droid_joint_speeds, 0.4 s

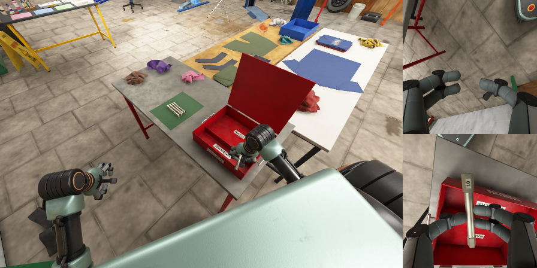R joints -17 28 129 25 -99 -28, 348 -307 1008, 16 1 -99, 69 71 12, 10, tips 0 -13 129, 12 13 131, -12 14 131. L joints -6 11 127 10 -98 -14, 436 263 1045, 38 0 -93, -87 34 -36, 27, tips 0 23 130, 12 -22 131, -12 -22 131. Torso joints 896. Base. Head -20 54. Camera 111 -30 1648, 55 -20 -81, -35 -94 0

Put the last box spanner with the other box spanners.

[-0.02, 0.04, 0.01, 0.03, 0.02, 0.03, 1.00, 0.000, 0.000, 0.000, 0.000, 0.000, 0.000, 0.000, 0.000, 0.000, -0.01, -0.01, 0.02, -0.02, -0.01, -0.01, 0.78, 0.000, 0.000, 0.000, 0.000, 0.000, 0.000, 0.000, 0.000, 0.000, 0.000, 0.202, 0.072, -0.048, 0.00, 0.00]
